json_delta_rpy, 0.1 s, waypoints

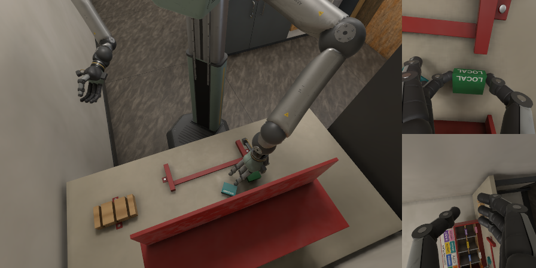R 500 -252 176, 93 33 -18, -16 -7 -98, 30, tips 0 -24 144, 23 23 146, 0 23 147, -23 23 147. L 378 509 29, 1 1 -100, -79 62 0, 51, tips 0 36 145, 23 -82 144, 0 -33 147, -23 -80 144. Base. Camera 764 523 858, -44 -30 -85, -52 85 -2

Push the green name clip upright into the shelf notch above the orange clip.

{"right": {"position": {"x": -0.2, "y": 0.4, "z": 0.2}, "rotation": {"roll": 0.1, "pitch": -0.3, "yaw": 0.0}, "grip": 0.24, "thumb": {"thumb_x": 0.0, "thumb_y": -0.4, "thumb_z": 0.2}, "index": {"index_x": 0.0, "index_y": 0.4, "index_z": 0.1}, "middle": {"middle_x": 0.0, "middle_y": 0.7, "middle_z": 0.2}, "ring": {"ring_x": 0.0, "ring_y": -0.3, "ring_z": -0.1}}, "left": {"position": {"x": -1.1, "y": -0.6, "z": -6.7}, "rotation": {"roll": 0.4, "pitch": -0.4, "yaw": 0.0}, "grip": 0.29, "thumb": {"thumb_x": 0.0, "thumb_y": -8.9, "thumb_z": -1.2}, "index": {"index_x": 0.0, "index_y": 0.4, "index_z": 0.2}, "middle": {"middle_x": 0.0, "middle_y": 13.4, "middle_z": -2.3}, "ring": {"ring_x": 0.0, "ring_y": 1.1, "ring_z": 0.5}}}
